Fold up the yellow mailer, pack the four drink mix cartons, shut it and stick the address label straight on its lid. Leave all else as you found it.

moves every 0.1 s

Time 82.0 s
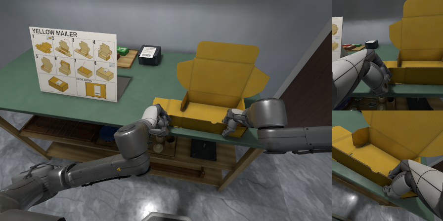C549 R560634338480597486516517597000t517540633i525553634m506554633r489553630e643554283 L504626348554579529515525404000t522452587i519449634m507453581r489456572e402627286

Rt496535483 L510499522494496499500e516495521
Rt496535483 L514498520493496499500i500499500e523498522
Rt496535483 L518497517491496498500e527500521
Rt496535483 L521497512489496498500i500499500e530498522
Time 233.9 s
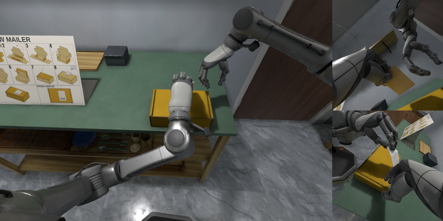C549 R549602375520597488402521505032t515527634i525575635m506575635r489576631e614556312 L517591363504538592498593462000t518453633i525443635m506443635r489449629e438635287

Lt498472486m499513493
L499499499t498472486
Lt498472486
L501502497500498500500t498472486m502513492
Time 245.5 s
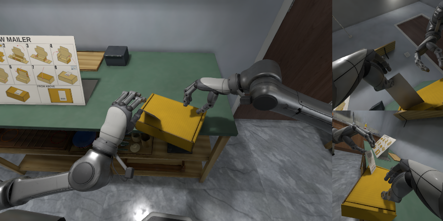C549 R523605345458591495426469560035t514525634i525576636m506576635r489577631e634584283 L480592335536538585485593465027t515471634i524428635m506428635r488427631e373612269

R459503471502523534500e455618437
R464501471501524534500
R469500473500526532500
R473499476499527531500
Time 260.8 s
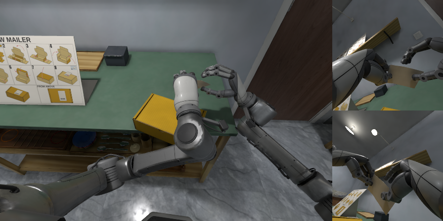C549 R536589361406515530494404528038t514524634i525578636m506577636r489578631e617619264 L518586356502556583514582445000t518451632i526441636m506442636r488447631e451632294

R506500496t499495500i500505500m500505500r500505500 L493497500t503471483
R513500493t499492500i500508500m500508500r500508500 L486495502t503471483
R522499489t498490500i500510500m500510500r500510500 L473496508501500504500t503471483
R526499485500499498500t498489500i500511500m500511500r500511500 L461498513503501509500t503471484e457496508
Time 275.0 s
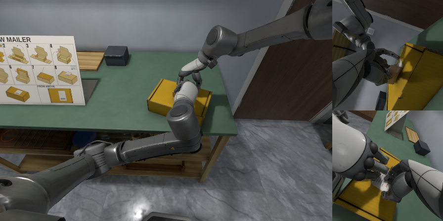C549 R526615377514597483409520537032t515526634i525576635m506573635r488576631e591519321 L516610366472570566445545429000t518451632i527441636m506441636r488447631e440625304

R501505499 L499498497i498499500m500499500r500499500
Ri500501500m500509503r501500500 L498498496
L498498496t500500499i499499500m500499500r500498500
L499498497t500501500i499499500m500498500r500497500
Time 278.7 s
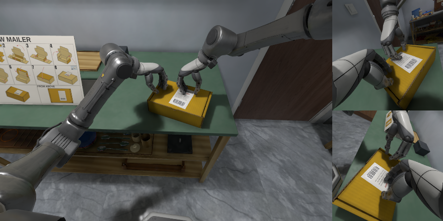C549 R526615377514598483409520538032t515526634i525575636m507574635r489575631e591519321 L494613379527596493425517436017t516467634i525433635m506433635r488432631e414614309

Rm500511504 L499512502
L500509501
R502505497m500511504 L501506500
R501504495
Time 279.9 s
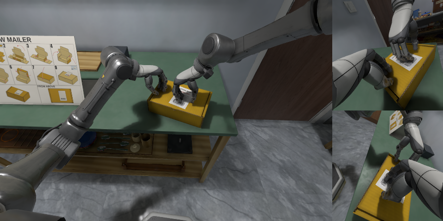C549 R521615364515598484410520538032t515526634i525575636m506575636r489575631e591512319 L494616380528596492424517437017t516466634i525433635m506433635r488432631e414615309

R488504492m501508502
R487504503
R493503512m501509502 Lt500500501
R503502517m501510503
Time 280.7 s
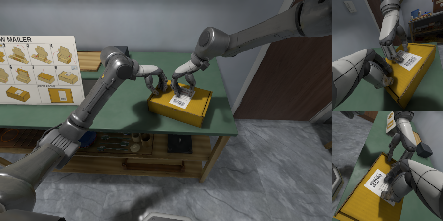C549 R520614375515597482409520537033t515526634i525575636m508577636r489575631e587517322 L494616380528596492424517437016t516465635i525433635m506433635r488432631e414615309

R515503512m499507502
R519503503m498506502
R522504496m498504502 Lt500503500
R522505492m498501502 Lt499503501
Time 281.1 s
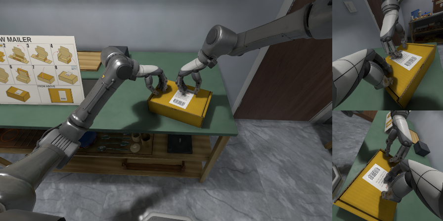C549 R527614376514598483409520537036t515526634i525575636m506582636r489575631e591519321 L494616380528596492424517437016t516465634i525433635m506433635r488432631e414615309

R518505487m499499501
R511505483m500497501
R502505480m500497501
R496505478m501498501 Lt499503501
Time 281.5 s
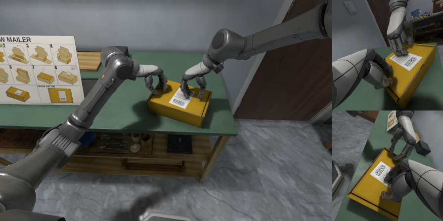C549 R529615370514598483410520538032t515526634i525575636m506575635r489575631e596516318 L494616380528596492424517437017t516466634i525433635m506433635r488432631e413615309

R493504477
R492503477
R492503479
R491503482m501505502
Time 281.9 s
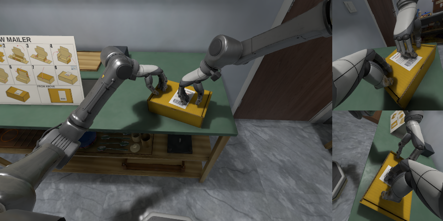C549 R526615362515597483410520538031t515526634i524574636m506572635r489575631e595512317 L494615380528596492424517437017t516466634i525433635m506433635r488432631e414615309

R489502490
R489501498m501506502 L501504499
R493496501i501501499m500507502 L501501499
R499488499m500508502 L500496500
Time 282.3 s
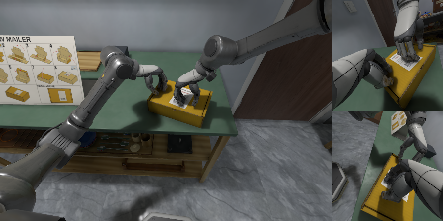C549 R523614360515597482410521537033t515526634i525575635m507577636r489575631e592510317 L494615379528596492424516437017t516466635i525433635m506433635r488432631e414615308

R509478495 L492484503t499503500
R517472491m500499499 L485474505t500501499
R514481492i499500501m500496499 L488480503t500498499
Rm500496499
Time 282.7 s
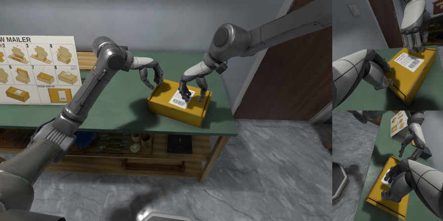C549 R527606358515597483410521537033t515526634i525575635m507576636r489575631e597504313 L489608381528596492425517437018t516467634i525433635m506433635r488432631e411611311

R501500500
L500500500
hold
hold
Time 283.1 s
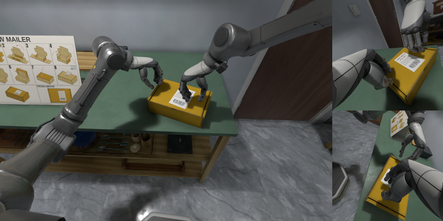C550 R527606358515597482410521537033t515526634i524575636m507575636r489575631e597504312 L489608381528596492425517437017t516466634i525433635m506433635r488432631e411611311

R501499498 L501499498
L501499498
hold
hold
R484508503 L507507496
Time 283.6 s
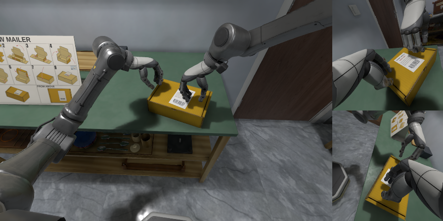C550 R528606358515597482410521537033t515526634i524575636m507575636r489575631e597504312 L489608381528596492425517437017t516466634i525433635m506433635r488432631e411611311

R469517507 L513515493
R472520507 L511517494
R485516504 L507514496
R496512500 L504510497
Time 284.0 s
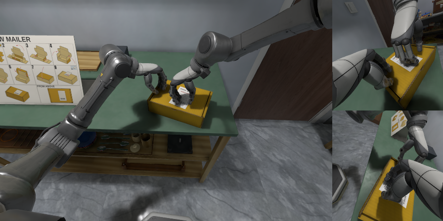C550 R518613361516597482410522537032t515526634i524575636m507575636r489575631e589509318 L494614379528596492425517437017t516466634i525433635m506433635r488432631e413614308

R500509498 L502507498
R501505498
R501504499
R504504498m500502501
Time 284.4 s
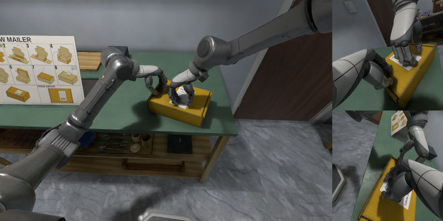C549 R517616361515597483410521537031t515526634i524575636m507573634r489575631e588511319 L494616379528596492424517437016t516465634i525433635m506433635r488432631e413615308

R506504497i501501500 L501503500t500501501
R508504496m500503501r499501500
R508504496 Lt500502501
R507504497m500502502
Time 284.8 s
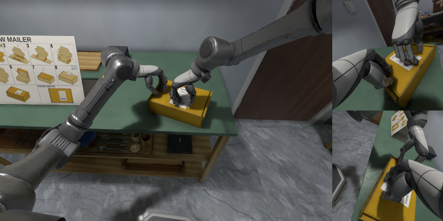C549 R519616361514597483409520537033t515526634i525575636m507575634r488576631e590511319 L494616379528596492424517437016t516465634i525433635m506433635r488432631e413615309

R506504497
Ri500499499
Lt499503501
Rm499502503
R502503499i500500501
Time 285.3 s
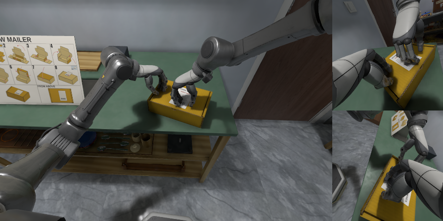C549 R520615360514598483409520537032t515526634i525574635m507575634r488576631e591511319 L494616379528596492424517437016t516465634i525433635m506433635r488432631e413615309

R502498501
R504493505
R508493516m500503501 Lt499503500
R510496524m501500499
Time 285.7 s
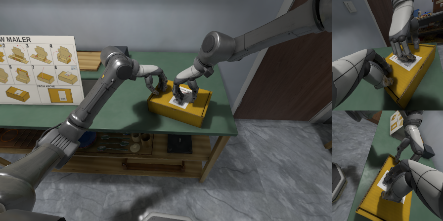C549 R522613365515597482410521537033t515526634i525574636m506577637r488576631e591511318 L494615379528596492424517437017t516466634i525433635m506433635r488432631e413615309

R508503519m501499498
R504507509 Lt499503501
R501506503m500499499
R500505500
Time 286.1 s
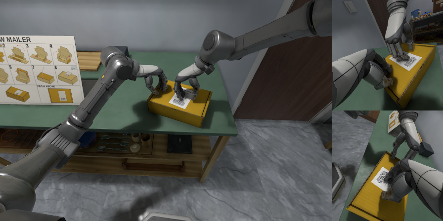C549 R523615369515597482410521537031t515526634i525574636m507574634r488575631e591515320 L494616379528596492424517437017t516466634i525433635m506433635r488432631e413615309

hold
Rm499502502r501500501
Ri499502500r501501501
Rm500503502
Rm500504502
Rm500505502
Rr500502500
R502502499m500506503 L501503499t499504501
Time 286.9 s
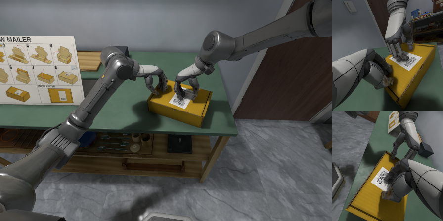C549 R523615369515597483409520537031t515526634i524575635m506573634r489575631e591515320 L494616380528596492424517437017t516466634i525433635m506433635r488432631e413615309

R502496499i501501500r500503501 L501499499
R503487498m500506503r500501501 L499493500
R514476493 L491482503e498493506
R526468487i500499500m500499499r500499499 L484473505t500499499
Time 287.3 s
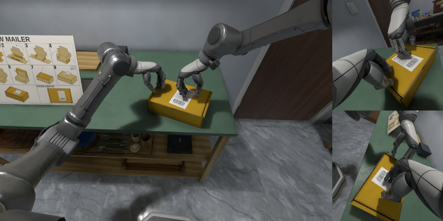C550 R527608367515597482410521537035t515526634i525576635m506579637r489576632e593511316 L491611380528596492425517436020t515469635i525433635m506433635r488432631e413613309

R536472482m500497498 L484473504t500497499
R539479483m500497498 L488479503
R526489489m500498499 L494490502
R510496496
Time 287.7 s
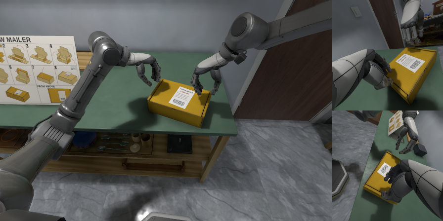C549 R539601362515597483410520537032t515526634i525574635m506575635r489576631e604504308 L487604382528596492424517437017t516467634i525433635m506433635r488432631e409609313

L499499500
hold
hold
hold
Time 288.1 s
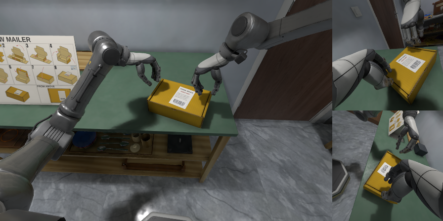C550 R539601362515597482410521537032t515526634i525574635m506575635r489576631e605504308 L487604382528596492425517437017t516467634i525433635m506433635r488432631e410609312

R511491495t499496500i500504500m500504500r500504500 L492489487t499503500i500496500m500496500r500496500
R522481491t499493500i500508500m500507500r500507500 L483479475t499507500i500492500m500492500r500492500
R526476488t498490500i500510500m500510500r500510500e524497481 L479474468t498510500i500490500m500490500r500490500
R526477488t498489500i500511500m500511500r500510500e524500482 L480474468t498511500i500489500m500489500r500489500
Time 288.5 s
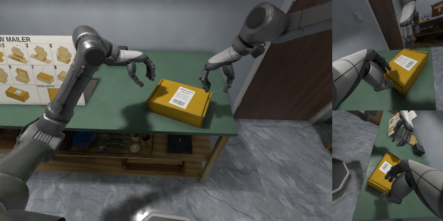C549 R548593359515597483410521537049t513518634i525583635m506584635r489584631e611501302 L480595372528596493425517436034t514474634i525424635m506424635r488423631e404608310

R527479491t498491500i500509500m500509500r500509500 L480475470t498511500i500489500m500489500r500489500
R527478491 L479475471t498511499i500489500m500489500r500489500
R526478490 L479475470t498510499i500490500m500490500r500490500
R524478490e518502482 L481476471i500494500m500494500e485493495
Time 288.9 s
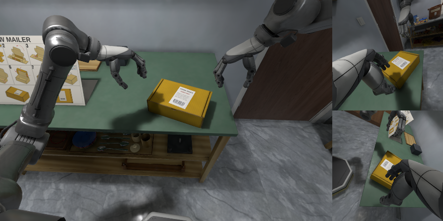C549 R559585355515597483410520537063t512511634i525591635m507591635r489591631e620498293 L471585360528596493425517436061t512487634i525410635m506410635r488410631e395605306

R515486494e513507491 L488485481
R506496498 L496495493
hold
hold
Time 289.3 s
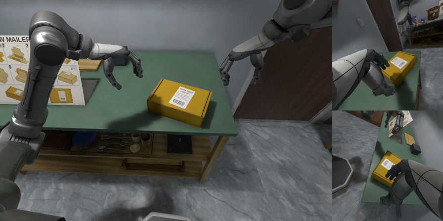C550 R562583354515597482410521537063t512511634i525591635m507591635r489592631e624500290 L469583357528596492425517437064t512489633i525409635m506409635r488408631e392604305

hold
hold
hold
L500499499
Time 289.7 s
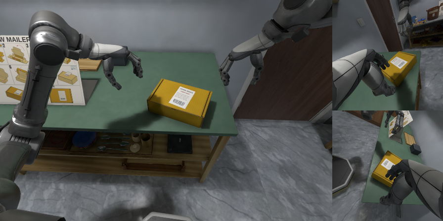C549 R562582354515597482410521537063t512511634i525591635m507591635r489592631e624500290 L469583357528596492425517437064t512489633i525409635m506409635r488408631e392604306

hold
R500499499
hold
hold
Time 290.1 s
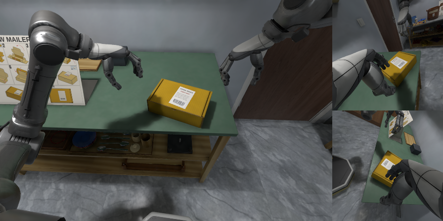C549 R562582354515597482410521537063t512511634i525591635m507591635r489592631e624500290 L469583357528596492425517437064t512489633i525409635m506409635r488408631e392604306

hold
hold
hold
hold
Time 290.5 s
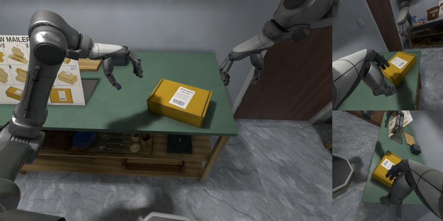C549 R562582354515597482410521537063t512511634i525591635m507591635r489592631e624500290 L469583357528596492425517437064t512489633i525409635m506409635r488408631e392604306

done
